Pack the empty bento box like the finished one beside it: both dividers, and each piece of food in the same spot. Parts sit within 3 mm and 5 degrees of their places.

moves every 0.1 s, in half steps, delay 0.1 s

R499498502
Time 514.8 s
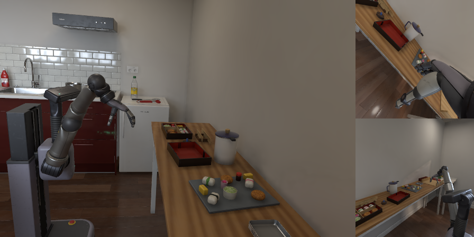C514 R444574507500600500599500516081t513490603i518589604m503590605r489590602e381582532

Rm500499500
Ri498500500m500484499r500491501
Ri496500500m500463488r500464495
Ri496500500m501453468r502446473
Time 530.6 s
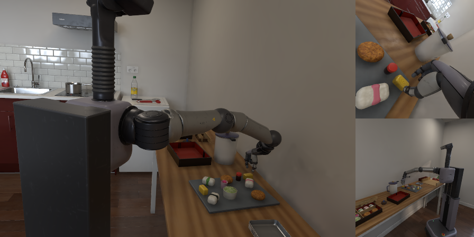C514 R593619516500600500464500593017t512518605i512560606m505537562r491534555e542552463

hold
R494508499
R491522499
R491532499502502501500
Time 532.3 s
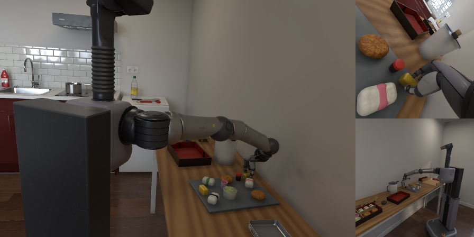C514 R592627516500600501465499594012t513522605i512556606m505537562r491534555e542559462

Ri501495498m500500498r500500498
Rt501507499i501494499m500500497
Rt501506499r500500498
hold
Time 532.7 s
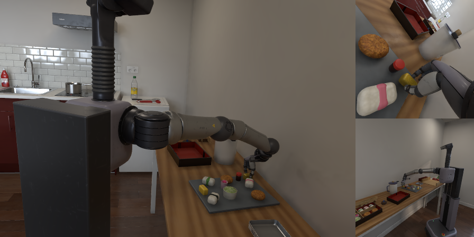C514 R592627516500600500465499594011t513522605i513554606m505537560r491534554e542559462

hold
hold
R497482498
R497462498
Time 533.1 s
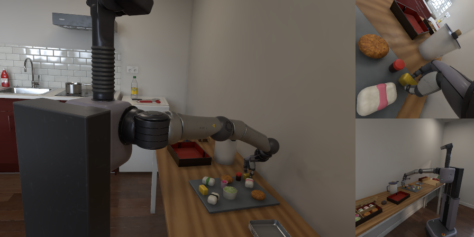C514 R592627516500600500465499594011t513522605i513554606m505537559r491534553e542558462

R497436498t500505499i501494498m500500499r500501499
R491420499
R465418501
R434424503500502500500e455366523
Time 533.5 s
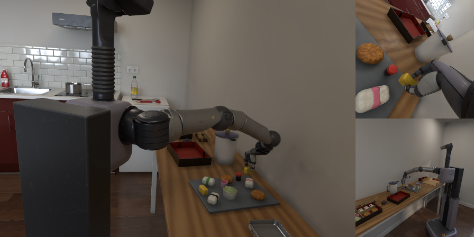C514 R591616516500600501465499594011t513522605i513554606m505537558r491535552e540545465

R399442504498504499500
R375460505498506499500
R361480501498506499500
R359492500
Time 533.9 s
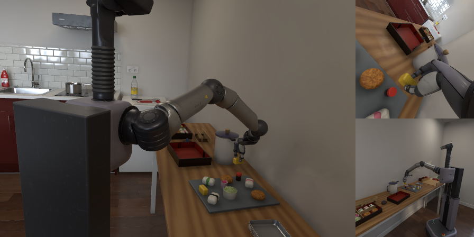C514 R573608518501600501467499595011t513522605i513554606m505537558r491535552e528522469

R358500502499506502500e430424501
R360504503e436436498
R370512502497506501500e446452497
R384518501e456466500
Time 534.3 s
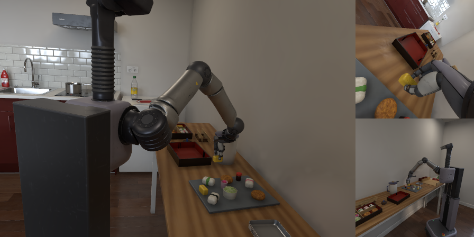C514 R549608518501600501470500596011t513522605i513554606m505537558r491535552e517510469

R411526502498506499500e473484503
R437528501500506500500e485496505
R463524500e497504505
hold
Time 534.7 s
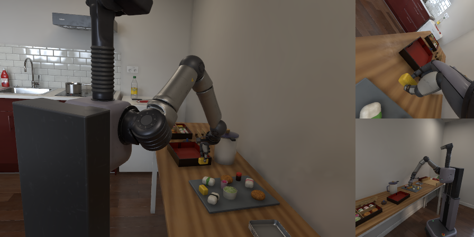C514 R537613518501600500474500596011t513522605i513554606m505537558r491535552e513508470

hold
hold
hold
B502502500
B508508501
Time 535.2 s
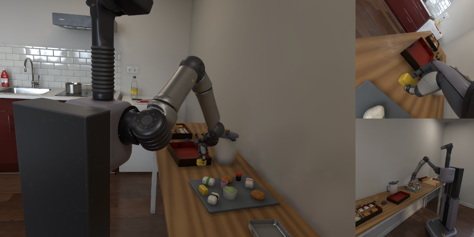C514 R536614518501600500474500596011t513522605i513554606m505537558r491535552e513509470

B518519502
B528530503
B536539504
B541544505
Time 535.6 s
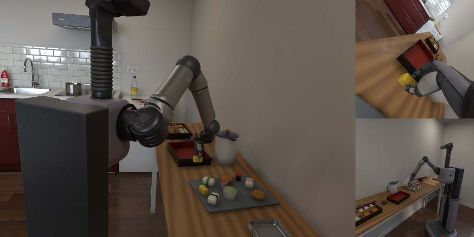C514 R529614532501600500473500596011t513522605i513554606m505537558r491535552e507509484

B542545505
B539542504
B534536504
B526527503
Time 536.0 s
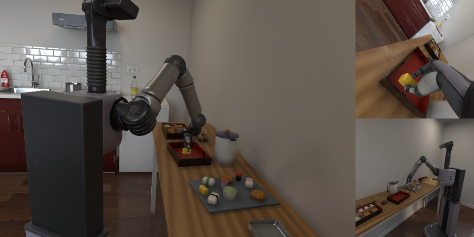C514 R518614556501600500472501596009t513523605i513552605m505537558r491535552e496509507

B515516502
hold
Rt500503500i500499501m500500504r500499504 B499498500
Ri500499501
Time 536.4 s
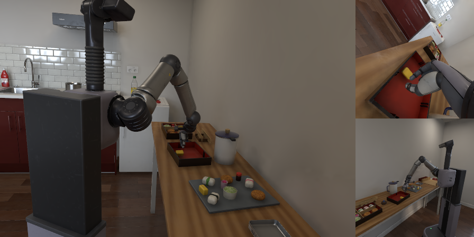C514 R515614561501600500471500596003t513527604i514548605m505537559r491534553e494508512

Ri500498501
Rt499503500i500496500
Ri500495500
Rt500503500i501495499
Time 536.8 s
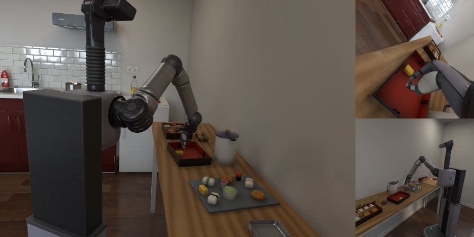C514 R516614561501600500471500596000t512531604i514545606m505537562r491534556e494509511

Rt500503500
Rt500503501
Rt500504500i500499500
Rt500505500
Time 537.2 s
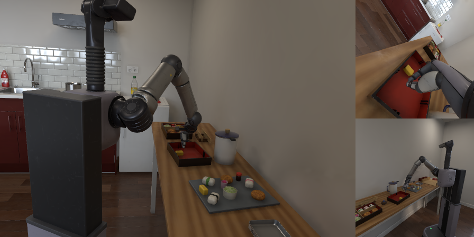C514 R516614560501600500471500596000t512533605i514543605m505537562r491534556e494509512

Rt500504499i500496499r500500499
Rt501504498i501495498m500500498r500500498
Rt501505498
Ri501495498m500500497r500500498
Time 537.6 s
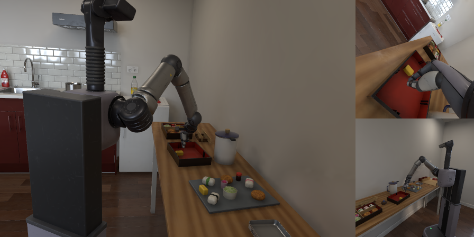C514 R516614560501600500471500596000t512534604i514543605m505537560r491534554e494509512

Rr500501498
R497496501
R496490511t500499500i499501500m500500501r501500500
R492482526t500488500i499512501m500500502r500499502
R486482552500502500500t500482500i499519500m500500503r500499503
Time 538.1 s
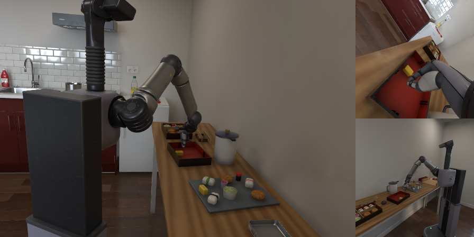C514 R516613562501600500472500596000t512532605i514546606m505537560r492534553e493508512

R481490574i499517500m500500503
R478510587
R478528587t500496500
R484542564502502501500
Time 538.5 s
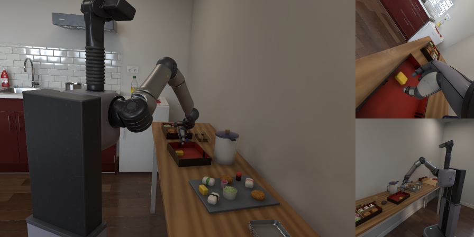C514 R513613575500600499472501596020t512517604i513562606m506537563r492534555e489514518

R490544538
R496530516
R498514503
hold
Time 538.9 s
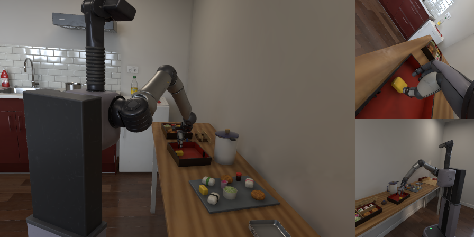C514 R512619581500600500473500596021t512516605i513563606m505537563r492534555e489520521

hold
hold
R498504499
R498512499
R497528498498500499500
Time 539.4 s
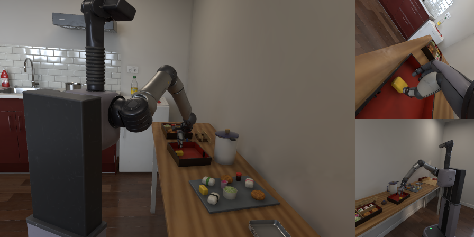C514 R512620580500600500473500596021t512516605i513563606m505537563r492534555e490521522

R499538497
R498542496
R498538499
R498528499
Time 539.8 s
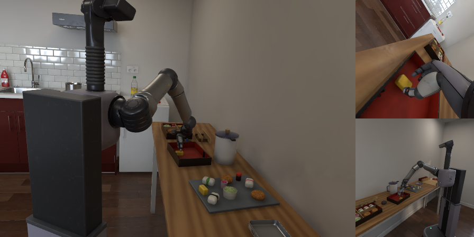C514 R512626580500600499473501596021t512516605i513563606m505537563r492534555e491525523

R498520499
R498514499
hold
hold
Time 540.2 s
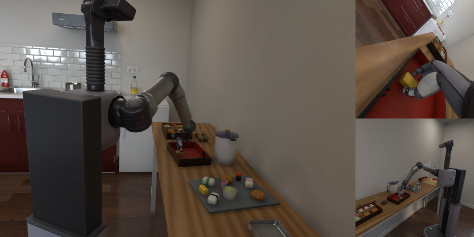C514 R512630580500600499473501596021t512516605i513563606m505537563r492534555e492528524

R497500498
Rt500506500i500495500
Rt500507500i500494500
R498498499i500494500
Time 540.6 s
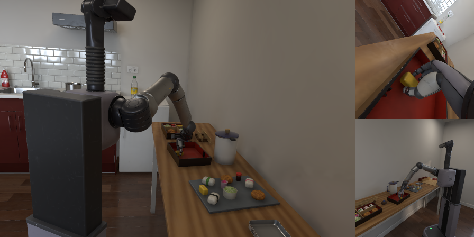C514 R512631580500600500473501596016t512520605i513559606m506537563r492534555e492528524

Rt500505500i500494500
Rt500504499i500495499m500500499
Rm500500497r500500498
hold
Rt501505499i501496499m500500497r500500497
Rm500500498
hold
Rt500504499m500500499r500501499
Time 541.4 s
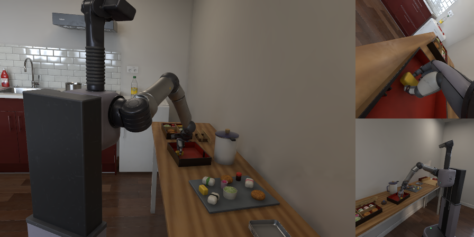C514 R512631580500600500473501596014t513521605i513557606m506537558r492534552e492528524

hold
hold
R499494497
R505488496
R516486488
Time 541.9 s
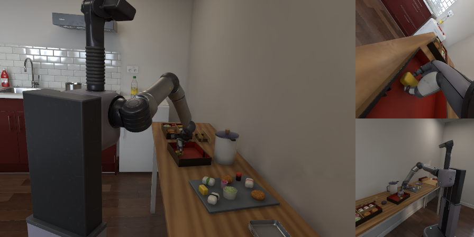C514 R512630580500600500473501596014t512521604i513557606m506537558r492534551e492527524

R529486482
R543492474
R549496471
R540504474
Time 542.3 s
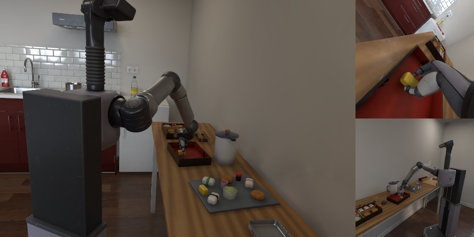C514 R517629577500600500473500596014t512521604i513557606m506537558r492534551e495527522

R529506482
R513508489
R505506496
hold
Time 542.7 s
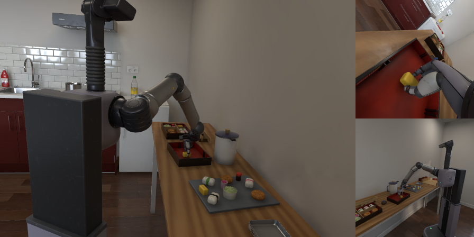C514 R522630574500600500473500596014t512521604i513557606m506537558r492534551e498528521

Rt500503499i500497499
Rt500501500i500499500
Rt500499500i500501500
Rt500498500i500502500
Rt500497500i500503500
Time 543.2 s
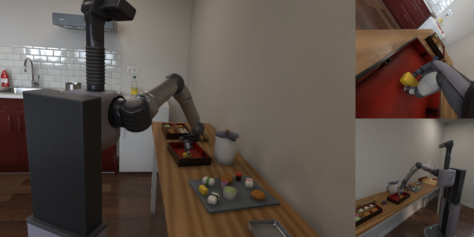C514 R522630574500600500473501596016t512519604i513559606m506537558r492534551e498528521

Rt500496500i500504500
Rt500497500i500504500m500500501r500500501
Rm500500503r500499502
Ri500501500r500499503
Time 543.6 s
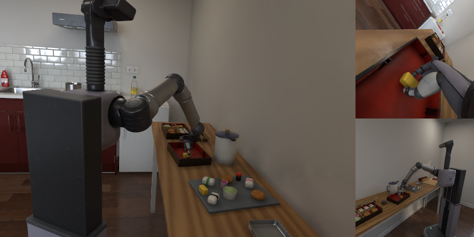C514 R522630574500600500473501596021t512516604i513563606m506537559r492534552e498528521

Rm500500503
Rr500500502
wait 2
R497484498e504488493
R497466498t501496500i500504500
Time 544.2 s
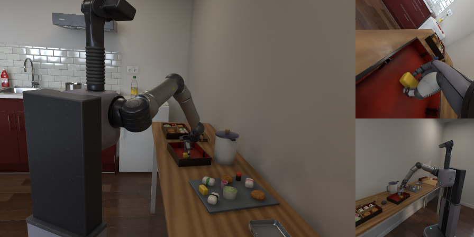C514 R522630574500600499473501596022t512516604i513563606m506537562r492534555e498528521

R497444498t501492500i500508500
R495434497502504501500t500493500
R484448488504514505500t500495500
R472470477506524510500
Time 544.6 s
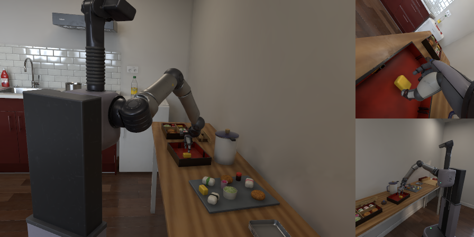C514 R522621574499600501476499597032t513509604i513571606m506537562r492534555e496520519

R459490467506534513500
R451496461507540516500
R446498458509542517500
R444500457509542517500
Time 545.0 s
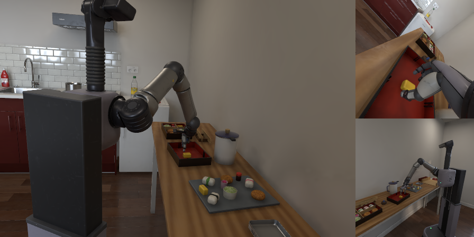C514 R514619568491599506498494600033t513508604i513571606m506537562r492534555e497514514

R444500457509544517500
R444500457509544517500
R445500455509544517500
R452500459510544515500
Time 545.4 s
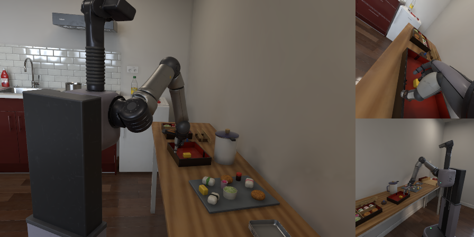C514 R505620561484598515524489597033t513508604i513571606m506537562r492534555e490510515

R481500480510544515500
R515500506509544517500
R541500526509544517500
R551500536509544517500
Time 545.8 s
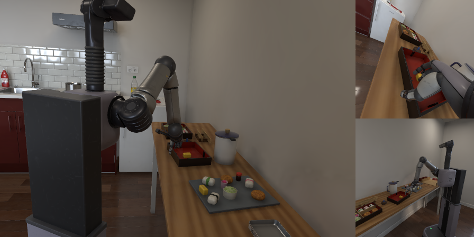C514 R504620560480595525549488586033t513508604i513571606m506537562r492534555e489511515

R553500537509544517500
R550498538509544517500
R546500533509542517500
R543500529510544515500
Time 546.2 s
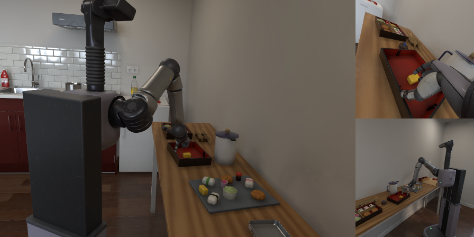C514 R513620567478591535571490570033t513508604i513571606m506537562r492534555e493513516

R538500526510544515500e498516512
R533500523510544515500e489514515
R526500519510542515500e488512514
R521500516510542515500e486510513
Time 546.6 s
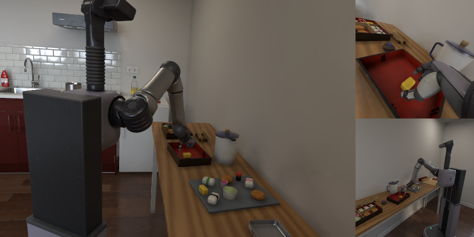C514 R520620571480587546587494549033t513508604i513571606m506537562r492534555e492516518

R516500512510540515500e484508512
R509500508508536514500
R504498505507524508500
R499498502502512504500
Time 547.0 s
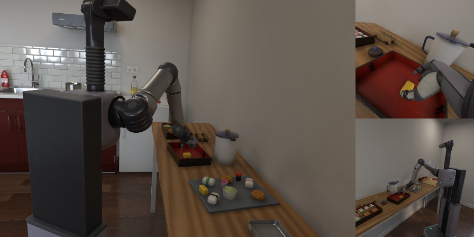C514 R522620574484583554596500529033t513508604i513571606m506537562r492534555e490517519

R498498499
hold
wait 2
R498506499
R498516499
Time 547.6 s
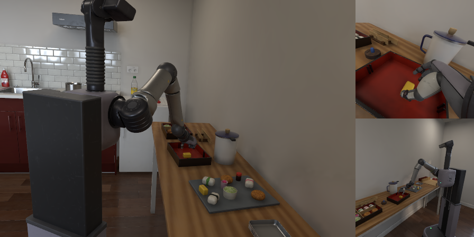C514 R523620573485583554596500528033t513508604i513571606m506537562r492534555e489517520

R501532498
R501542498
R500542500
R498538499
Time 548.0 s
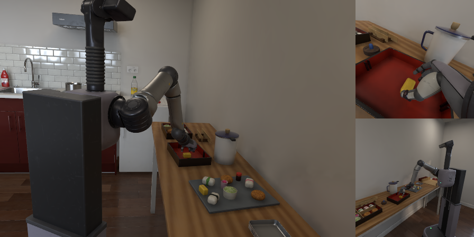C514 R523627573484583554596500528033t513508604i513571606m506537562r492534555e491523522

R497528498
R497520498
R498512499
R498508499
